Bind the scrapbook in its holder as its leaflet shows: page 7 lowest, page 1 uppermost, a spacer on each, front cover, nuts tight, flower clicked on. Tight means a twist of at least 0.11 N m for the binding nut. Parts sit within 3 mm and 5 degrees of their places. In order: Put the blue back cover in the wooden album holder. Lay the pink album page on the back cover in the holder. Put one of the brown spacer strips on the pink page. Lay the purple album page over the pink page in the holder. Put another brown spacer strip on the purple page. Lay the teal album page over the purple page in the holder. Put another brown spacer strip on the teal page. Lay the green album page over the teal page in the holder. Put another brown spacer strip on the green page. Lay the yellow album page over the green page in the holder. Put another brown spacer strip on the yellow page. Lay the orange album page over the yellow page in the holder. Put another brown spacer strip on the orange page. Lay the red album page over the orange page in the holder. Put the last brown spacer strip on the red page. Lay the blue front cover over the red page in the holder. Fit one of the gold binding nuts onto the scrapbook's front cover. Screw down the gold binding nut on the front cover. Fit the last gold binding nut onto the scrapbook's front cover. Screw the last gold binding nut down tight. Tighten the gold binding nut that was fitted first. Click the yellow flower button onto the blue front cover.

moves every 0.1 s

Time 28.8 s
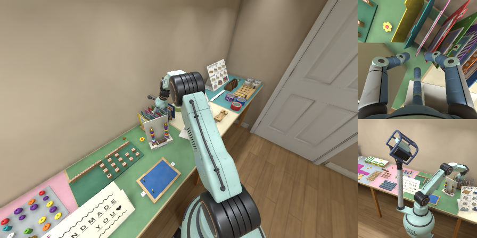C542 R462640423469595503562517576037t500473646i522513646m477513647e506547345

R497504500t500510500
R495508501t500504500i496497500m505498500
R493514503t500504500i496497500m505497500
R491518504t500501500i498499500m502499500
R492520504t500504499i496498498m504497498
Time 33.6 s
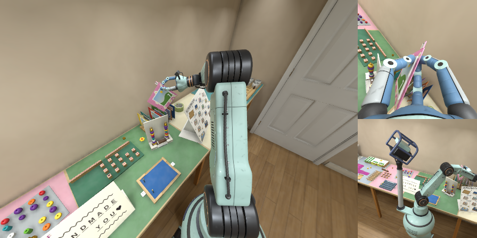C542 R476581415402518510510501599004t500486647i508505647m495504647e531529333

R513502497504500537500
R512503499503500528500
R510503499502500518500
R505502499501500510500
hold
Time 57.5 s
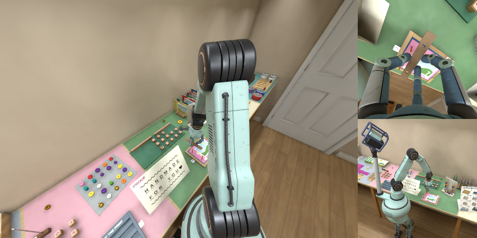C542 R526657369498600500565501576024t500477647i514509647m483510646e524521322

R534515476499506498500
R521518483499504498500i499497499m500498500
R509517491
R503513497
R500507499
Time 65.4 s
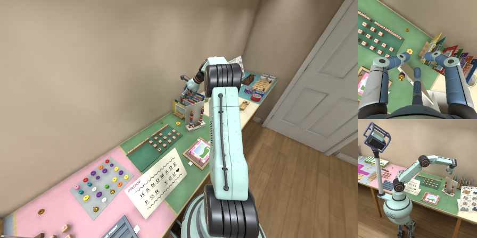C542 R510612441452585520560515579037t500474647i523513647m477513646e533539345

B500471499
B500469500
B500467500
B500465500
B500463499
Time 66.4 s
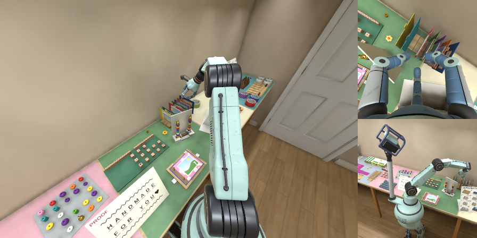C542 R510612441452585520560515579037t500474647i523513647m477513646e534539345

B500466500
B500469499
B500472499
B500476500
B500479500
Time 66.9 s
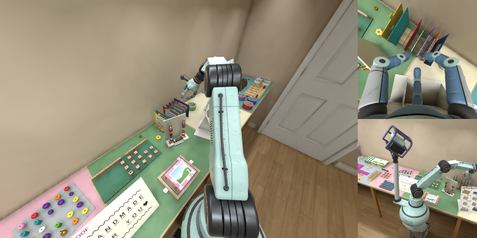C542 R510612441452585520560515579037t500474647i523513647m477513646e533539344

B500484500
B500488500
B500492500
hold
hold
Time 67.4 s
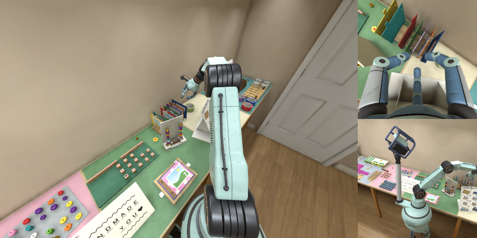C542 R510612441452585520560515579037t500474647i523513647m477513646e533539344

hold
hold
hold
R501504500500500499500t500505500i496497500m504498500
R502508499i495497500
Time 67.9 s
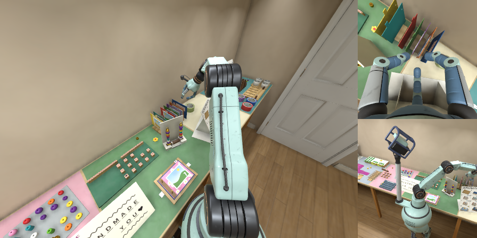C542 R510613441452586520560515579035t500475647i522513647m478513646e533539344

R503514497501500499500t500506500m504498500
R503520496501500498500t500505500i495497500m504498500
R500529495500499499500t500504500m504498500
R496537497500499501500t500502499i498499499m501499499
R493545500500500502500t500503499i497498498m503498499
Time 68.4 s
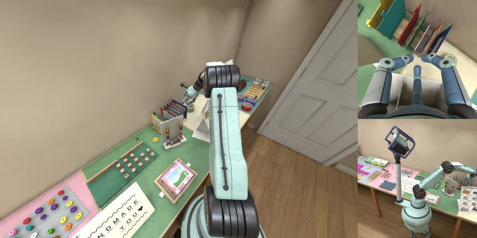C542 R510626439453586520559514579021t500482647i516509647m483510646e533541346

R491545501t500501500i499500500m502499500
R493535501
R495522501
R497511500500500500500t500499500
hold
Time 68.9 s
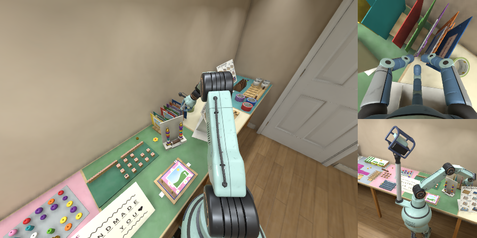C542 R507642440452585520559515579018t500483647i515509647m485509646e532548351

hold
hold
hold
R498503501
R496508503
R493513506
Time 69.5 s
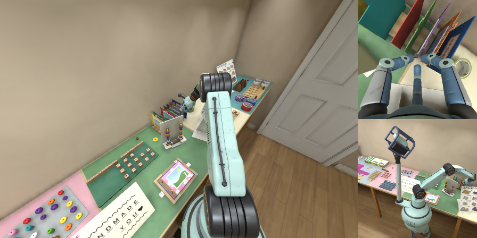C542 R506644440452585520559515579019t500482646i515509647m485509646e531549351

R491516508
R491518508
R492518507
R493516506
R494514505
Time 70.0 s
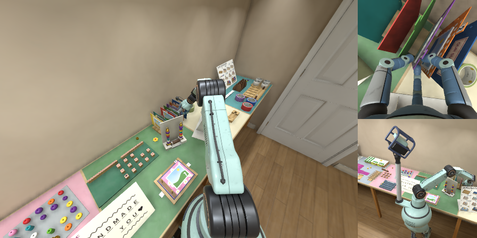C542 R501653444452585520559515579019t500482646i515509647m485509646e529557356

R496510504
R497507503
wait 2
R500500500
hold
Rt500505500i496497500m503498500
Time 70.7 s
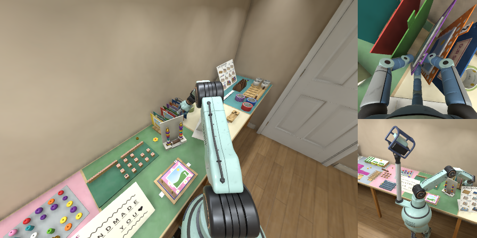C542 R500656445452585520559515579018t500483646i515509647m485509646e529560357

hold
Rt500505500i495497500m504498500
Rt500505500i495497500m504498500
Rt500499500i495497500m504498500
Rt500499500i495496499m504497500
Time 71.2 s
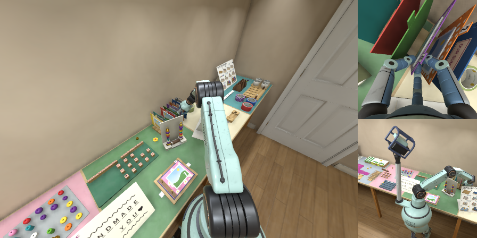C542 R500656445452585520559515579008t500486647i509506648m490506647e529559357

Ri494496499m504497500
Rm504497500
Rt500502499i498498499m502499499
Rt500504498i497497497m503498498
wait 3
R500496500
R500490500500501499500
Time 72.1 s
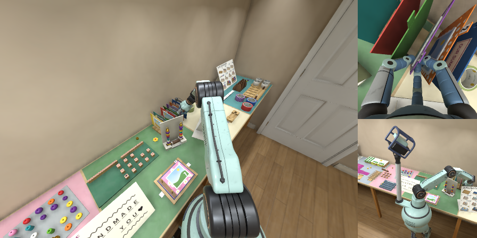C542 R500656445452585520559515579004t500486647i506504647m493504647e529559357

R500479499502502498500
R499468499505503496500
R498456499507505494500
R496449500507506493500
R495444503505504495500
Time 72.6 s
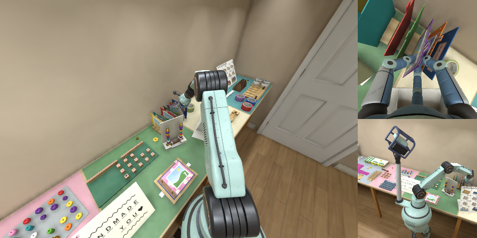C542 R499637446461587531566502575004t500486647i506504647m493504647e525544348

R494442505
R495442504
R499444502501500501500
R508449494503498504500
R518456486504494507500
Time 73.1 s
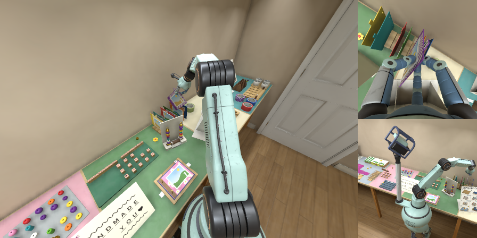C542 R498609447462586534566500575003t500486647i506504647m493504647e526535339

R526463481506487511500
R528470480508482515500
R526474481511481520500
R523476482512482524500
R520478484513487528500
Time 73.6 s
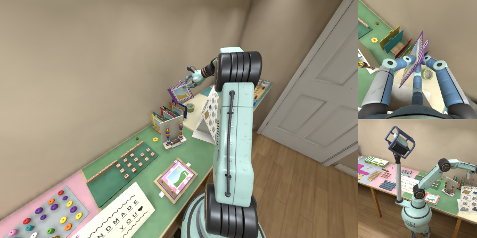C542 R511589436428562531542502591004t500486647i506504647m493504647e538529334

R517481485514492531500
R514486486513497531500
R511489487512499530500
R509494490510500524500
R507498493507501516500
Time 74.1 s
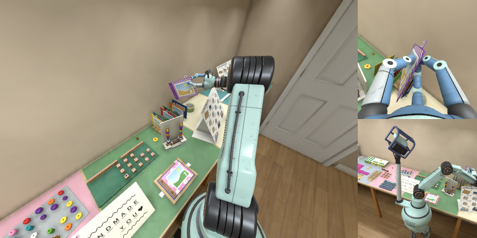C542 R517579429407511535535500594004t500486647i506504647m493504647e548532335

R503500496503501508500
hold
R500500500500499501500
hold
hold
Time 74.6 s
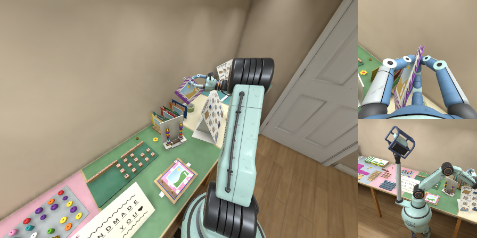C542 R518579428407503535535500593004t500486647i506504647m493504647e549533336

Rt500505498i495497497m504498497
R500500499t500509496i489494494m510494494
R502496493498500501500t500514493i483490489m516491489
R504490483496498503500t500516492i481488486m518489487
R506486468491496506500
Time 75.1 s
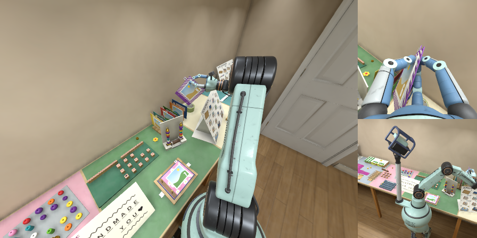C542 R519577424406502535535504594001t500488646i505504646m494504646e549531334

R507488455487495509500
R506498448483494509500
R503510445479493508500
R500524447477493507500
R496534450476493506500
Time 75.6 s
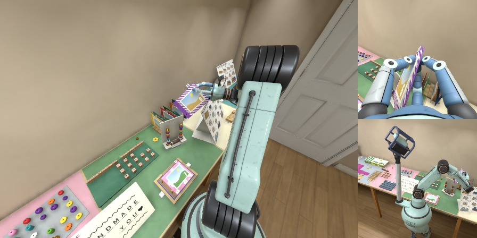C542 R521579397404497526523539589001t500488646i505504646m494504646e549523324

R493541455477493504500
R491545459478494503500
R490548461478495502500
R489548462479495502500
R488549462479496501500
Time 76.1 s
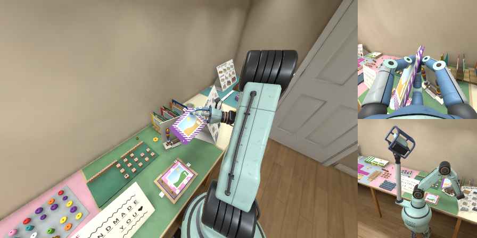C542 R517602375402499518512573568001t500488646i505504646m494504646e553527328

R487550464480497499500
R487550464482498498500
R487549465483498497500
R487549466483499496500
R487549467484499496500
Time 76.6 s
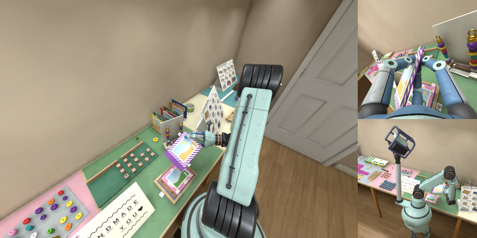C542 R510629355401507515513591540001t500488646i505504646m494504646e559539339

R490546473487499496500
R493542480491499496500
R496531489495499497500
R499520496
R500510499
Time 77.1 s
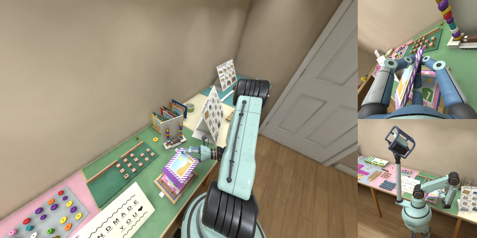C542 R506649346402514512516595527001t500488646i505504646m494504646e563554349

hold
hold
hold
R497501498499500499500
R494502495
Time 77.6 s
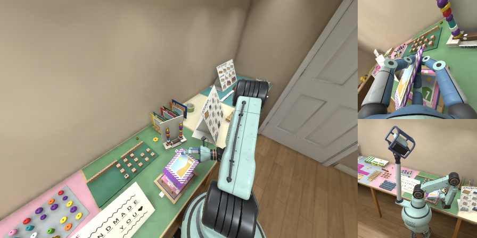C542 R506650346402515512517595526001t500488646i505504646m494504646e563554349

R490503491498500498500
R487505489497500498500
R487507489497500498500
R490507491498500498500
R494506495
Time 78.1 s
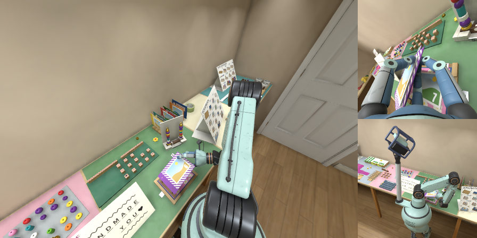C542 R500652341402518511520595522001t500488646i505504646m494504646e560556351

R498504498
hold
hold
hold
R500502500
R501504500
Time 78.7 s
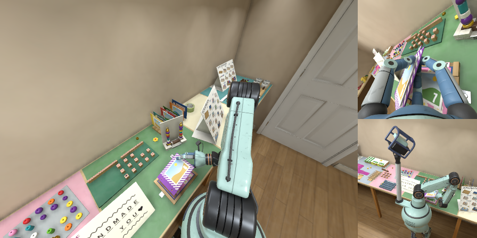C542 R499654340402519511521595522001t500488646i505504646m494504646e559558352

R501505500
R500505500
R500506500
R500508500
R500510500
